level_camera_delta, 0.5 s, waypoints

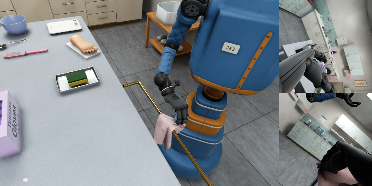R 241 679 487, 25 82 -51, 36 -57 -74, 0, tips 15 40 123, 24 51 125, 6 51 126, -13 47 121. L 386 127 262, -84 -16 51, 53 -39 75, 96, tips 17 13 122, 29 -106 123, 6 -107 125, -18 -107 121. Camera 1514, 4 72 69, 100 -5 0

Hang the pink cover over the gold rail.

R498511499500500500501t508539478i498476487m500484491r500500500 L500500500500500500500
